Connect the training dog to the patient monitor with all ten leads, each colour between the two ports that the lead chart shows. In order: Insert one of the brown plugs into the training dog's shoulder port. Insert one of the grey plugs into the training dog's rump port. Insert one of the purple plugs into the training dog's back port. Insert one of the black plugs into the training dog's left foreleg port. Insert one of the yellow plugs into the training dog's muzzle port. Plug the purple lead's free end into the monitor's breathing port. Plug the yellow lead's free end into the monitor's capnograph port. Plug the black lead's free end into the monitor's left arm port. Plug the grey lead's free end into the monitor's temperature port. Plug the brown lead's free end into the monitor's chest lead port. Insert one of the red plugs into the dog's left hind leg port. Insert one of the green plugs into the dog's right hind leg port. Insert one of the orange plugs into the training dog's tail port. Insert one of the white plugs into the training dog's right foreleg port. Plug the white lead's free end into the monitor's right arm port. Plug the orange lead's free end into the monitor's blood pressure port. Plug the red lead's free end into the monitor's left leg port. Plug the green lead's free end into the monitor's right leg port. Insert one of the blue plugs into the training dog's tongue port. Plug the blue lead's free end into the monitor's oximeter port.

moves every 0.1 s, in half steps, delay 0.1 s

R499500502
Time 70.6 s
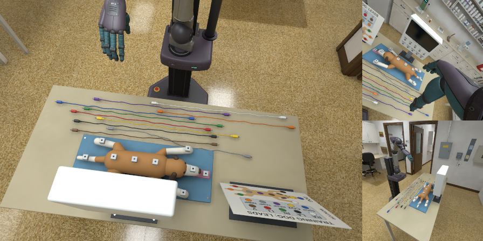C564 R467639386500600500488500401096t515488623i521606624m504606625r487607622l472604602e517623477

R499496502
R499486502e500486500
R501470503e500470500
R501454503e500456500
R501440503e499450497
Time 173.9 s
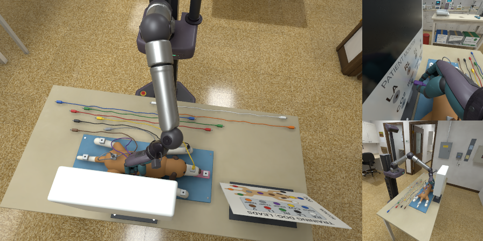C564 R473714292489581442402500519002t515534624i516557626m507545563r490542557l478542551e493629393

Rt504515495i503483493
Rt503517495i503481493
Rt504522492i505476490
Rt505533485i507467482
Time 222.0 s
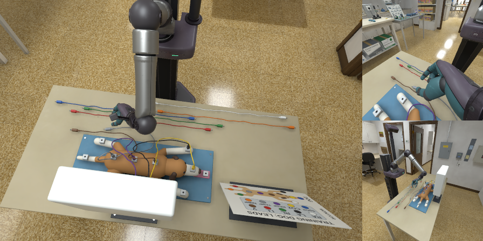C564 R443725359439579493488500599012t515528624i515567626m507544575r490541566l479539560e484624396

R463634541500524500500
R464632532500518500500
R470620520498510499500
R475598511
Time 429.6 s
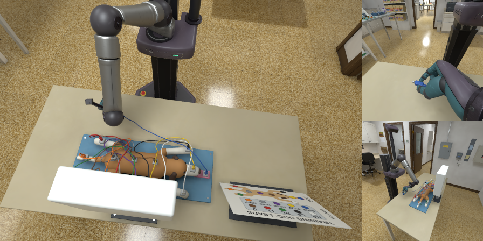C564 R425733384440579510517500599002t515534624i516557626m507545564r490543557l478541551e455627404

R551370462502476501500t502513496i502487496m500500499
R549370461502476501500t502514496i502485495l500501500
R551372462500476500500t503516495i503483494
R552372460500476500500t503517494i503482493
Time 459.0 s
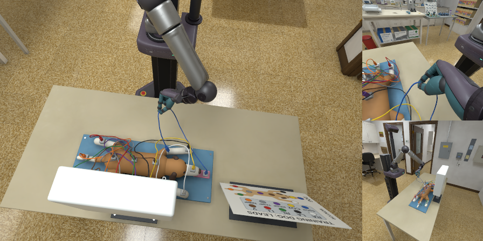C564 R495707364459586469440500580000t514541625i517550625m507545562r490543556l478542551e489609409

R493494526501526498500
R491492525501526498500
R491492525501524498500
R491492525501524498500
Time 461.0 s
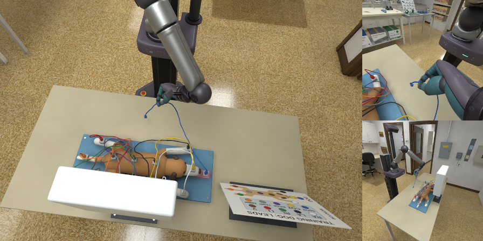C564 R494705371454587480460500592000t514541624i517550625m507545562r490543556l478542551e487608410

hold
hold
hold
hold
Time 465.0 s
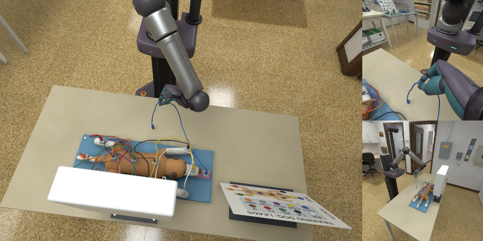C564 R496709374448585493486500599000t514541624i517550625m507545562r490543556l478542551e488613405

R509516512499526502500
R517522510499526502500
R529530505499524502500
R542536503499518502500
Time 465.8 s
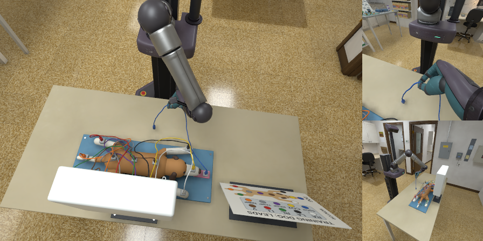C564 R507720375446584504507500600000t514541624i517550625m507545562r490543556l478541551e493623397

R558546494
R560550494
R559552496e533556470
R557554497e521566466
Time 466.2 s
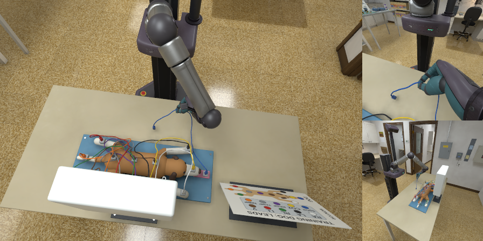C564 R517728374445584505508500600000t514541624i517550625m507545562r490543556l478542551e499631392

R555556496e518570467
R550558496
R548560497
R548562497
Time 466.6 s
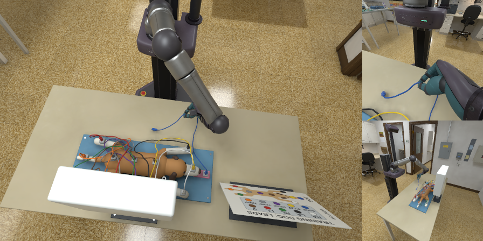C564 R526738373445584505508500600000t514541624i517550625m507545562r490543556l478541551e503642387

R545562497e531570481
R540560497e521572482
R535554499e518566485
R530550499
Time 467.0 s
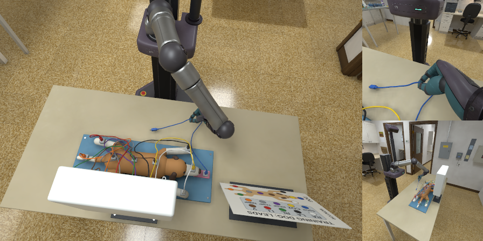C564 R534749372446584505508500600000t514541624i517550625m507545562r490543556l478542551e507653384

R528548499
R528548499
R525546500
R516532500
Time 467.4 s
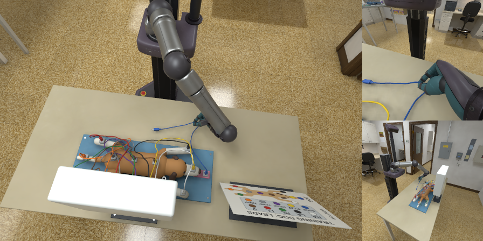C564 R538756371446584505508500600000t514541624i517550625m507545562r490543556l478542551e512661383

hold
R502504501
hold
hold
hold
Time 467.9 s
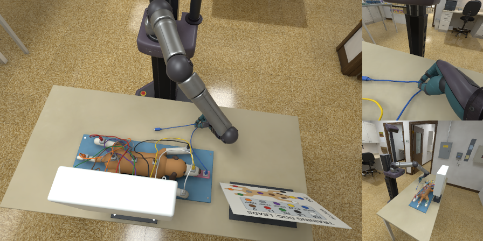C564 R540758371446584504508500600000t514541624i517550625m507545562r490543556l478541551e513663383

hold
Rt502516494i502485494m500500501r500500501
Rt501505497i500497498m500499505r500499502l500499501
Rt500491499i498511500m500499506r500499505l501498506
Rt498487500i494516501m500498508r500498505l501498505
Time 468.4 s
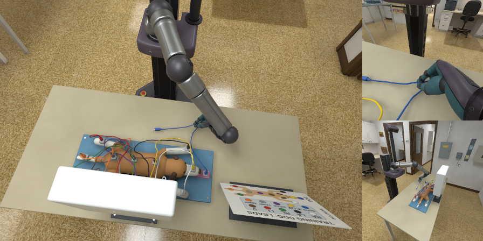C564 R540758371446584504508500600000t516541624i521550625m507544565r490542557l478541552e513663383

Rt500485501i496518500m500499507r500499504
Rt500492501i497509500m499500506l500500502
Ri499502499m500500502r500500502
Ri500499500m500501501r500500502l500500502
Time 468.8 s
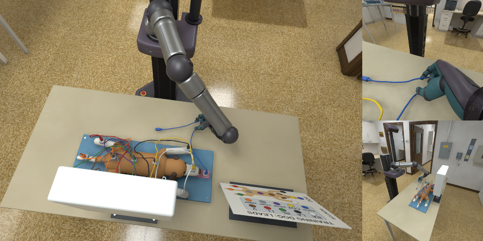C564 R540758371446584504508500600013t515527624i515567625m506543574r490541562l478539557e513663383

Rt500501500i500499500r500500502
Rr500500502l501500502
R499488502
R499470502
R497452501r500499501
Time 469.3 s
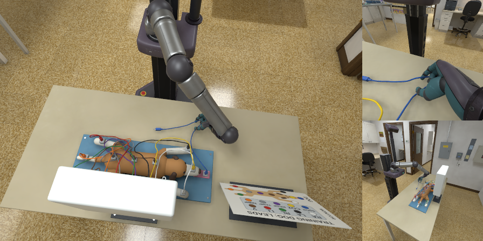C564 R540758371446584504508500600012t515528625i515566625m507544574r490541565l479539559e513662384

R490444501
R468448500501496503500
R438458500500492504500
R408470501501488507500
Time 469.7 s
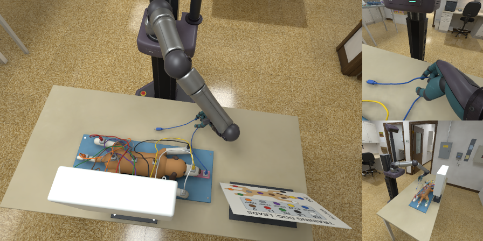C564 R537749371445584504507500600012t515528625i515566625m507544574r490540566l479539560e509655384

R387480501501486507500
R376484500501484507500
R373486498500484509500
R380500498500484509500
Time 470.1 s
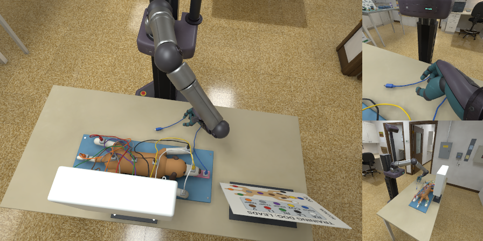C564 R519746370442581499498500600012t515528625i515566625m507544574r490540566l479539560e499647384

R392524493501486507500
R413546488
R442560486
R466552488499498502500
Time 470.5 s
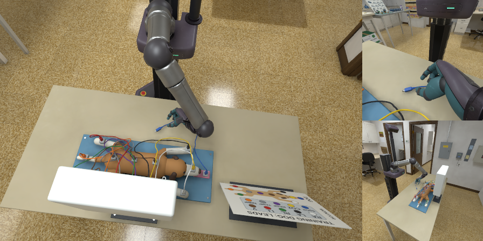C564 R502750369439579495491500600012t515528625i515566625m507544574r490540566l479539560e493649384

hold
hold
R496502503
hold
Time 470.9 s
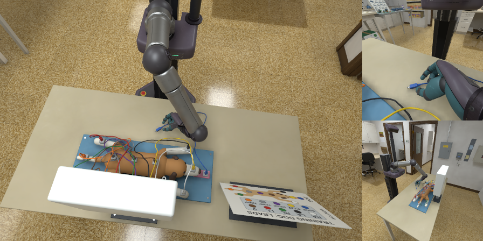C564 R499755367439579494491500600012t515528625i515566625m507544574r490540566l479539560e493652383

hold
R498500503500492500500
R498500508500482500500
R498502512500470500500
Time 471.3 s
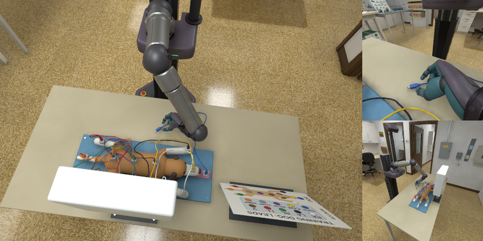C564 R499756368439579491485500599012t515528625i515566625m507544574r490540566l479539560e494651383

R497502514500462500500
R496502516500456500500
R495502518500454500500
R495502518500454500500
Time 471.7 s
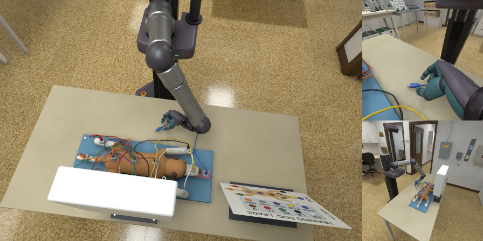C564 R498756369442579478464500593012t515528625i515566625m507544574r490540566l479539560e497648384

R495502518501456498500
R493504512500464500500
R492506507500474500500
R488512500500484500500
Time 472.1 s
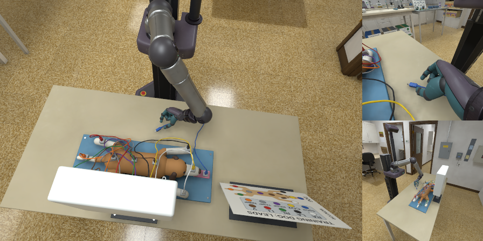C564 R498757371448579466445500583012t515528625i515566625m507544574r490540566l479539560e499645385

R486518497
R483522493
R483524490
R483524490
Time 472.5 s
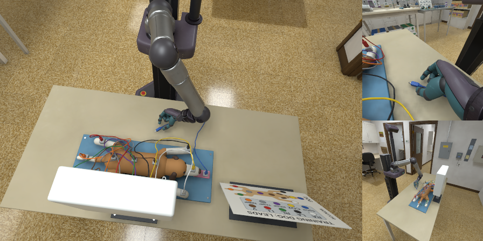C564 R496761369450579465442499581012t515528625i515566625m507544574r490540566l479539560e499647385

R483524490
R487518495
hold
R496504500
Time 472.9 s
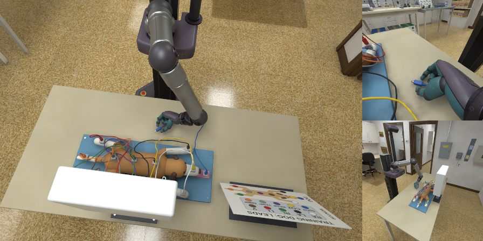C564 R494763368450579465442500582012t516528624i515566625m507544574r490540566l479539560e498649384

Rt498499500
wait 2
Rt498504500i500496500
hold
Ri500496500
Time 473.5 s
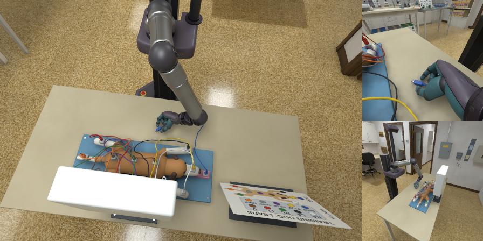C564 R494763368450579464442500582009t517530625i516564625m507544574r490540566l479539560e498649384

Rt498505500i500495500
Rt498505500i500495500
Rt498505500i500495500
Rt498506500i500494500
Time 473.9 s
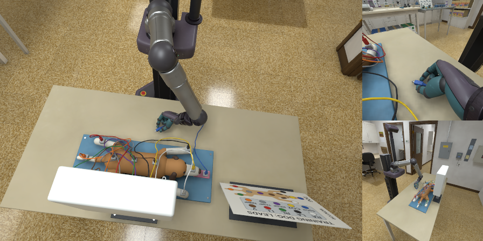C564 R493763368449579465442499582003t517534625i516560626m507544574r490540566l479539560e498649384

Rt498502499i500498499
Rt499508497i501492497m500500499r500500499l500500499
Rt500514494i503486494m500500497r500500497l500500497
Rt500519493i503483493
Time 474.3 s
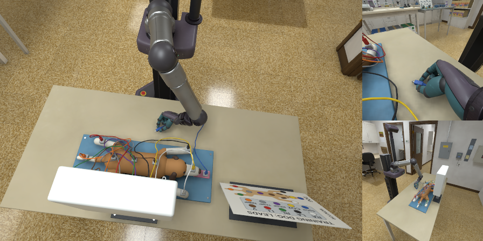C564 R493763368449579465442499582001t517535624i516558625m507544573r490540565l479539558e498650384

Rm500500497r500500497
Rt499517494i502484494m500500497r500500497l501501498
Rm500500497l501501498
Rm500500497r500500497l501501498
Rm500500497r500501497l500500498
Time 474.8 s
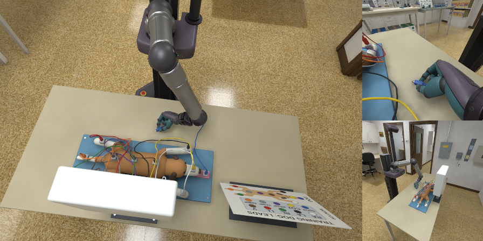C564 R493764368449579464442500582001t517535624i516558625m507544568r490540561l479540555e498650384

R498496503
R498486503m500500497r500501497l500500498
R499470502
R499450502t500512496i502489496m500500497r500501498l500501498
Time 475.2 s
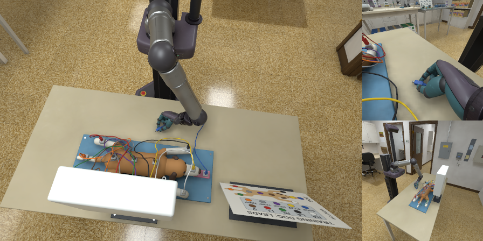C564 R493762368450579465442500582001t516535624i516558625m507544565r490541557l479540552e498648384

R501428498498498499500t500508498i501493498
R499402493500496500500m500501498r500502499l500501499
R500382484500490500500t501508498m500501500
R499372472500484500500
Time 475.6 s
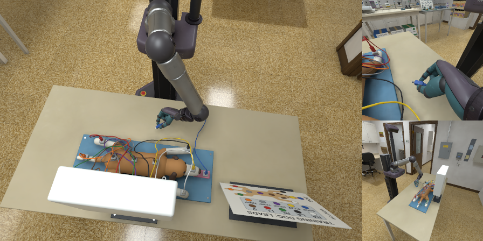C564 R494745366451579463439500579002t515535624i516559625m507545563r490543556l478542551e495636389

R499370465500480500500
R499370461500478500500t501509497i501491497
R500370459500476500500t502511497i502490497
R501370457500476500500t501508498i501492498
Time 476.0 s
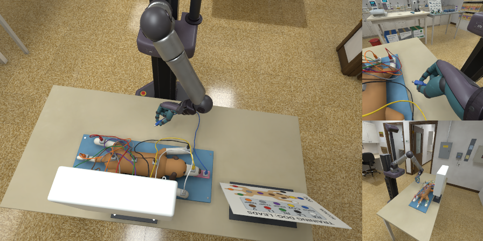C564 R494726360456579458431500572002t516535624i516559625m507545564r490543556l478542551e492621398

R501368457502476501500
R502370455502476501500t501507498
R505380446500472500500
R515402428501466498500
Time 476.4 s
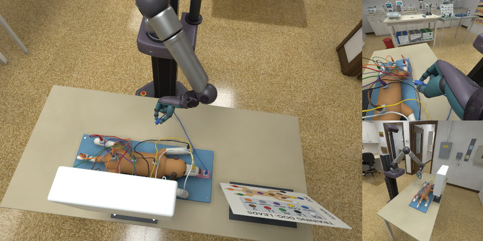C564 R495705351463580453421500561002t516535625i516559626m507545564r490543556l478542551e490610408

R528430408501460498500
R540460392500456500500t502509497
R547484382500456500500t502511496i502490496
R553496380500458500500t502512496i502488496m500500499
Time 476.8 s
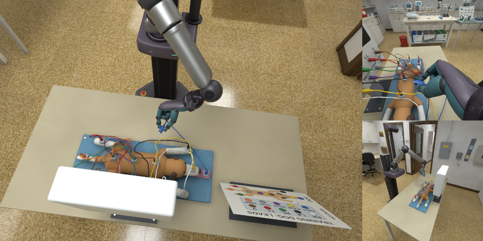C564 R502696332477581446408500539001t517536624i516559626m507545564r490543556l478542551e490610408

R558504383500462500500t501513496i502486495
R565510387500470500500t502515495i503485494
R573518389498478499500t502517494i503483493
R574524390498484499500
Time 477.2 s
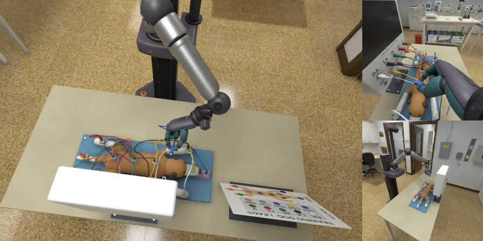C564 R512698315486581443403500524001t517536624i516558625m507545563r490543556l478542551e495619399

R557542401498488499500i502484494
R525570418
R480584436
R436580451498498499500
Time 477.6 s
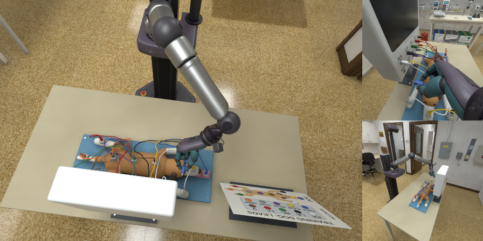C564 R519707299489581443402500519001t517536624i516558625m507545563r490543556l478542551e502634391

R410558459
R409536466
R429516475t501514495i502486495
R458508486t501509497i501491497
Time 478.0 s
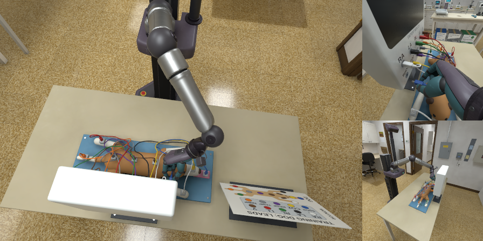C564 R505715293489581442402500519001t517536624i516558625m507545563r490543556l478542551e496638388

Rt501507498i501493498
R493500501
Rm500500501
hold
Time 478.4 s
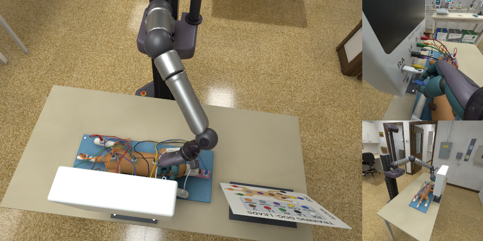C564 R503715292489581442402500519002t517535624i516559626m507545563r490543556l478542551e495638388

R497498501
R498494492
R498490483
R499490481
R498494483
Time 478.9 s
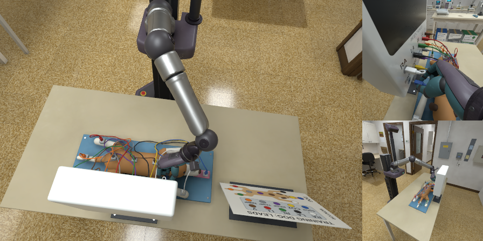C564 R503714289489581442402500519002t517535624i516559626m507545563r490543556l478542551e496640387

R498496487
R497498489
Rt499508498r499500501
Rt500510497i502490497r499500500
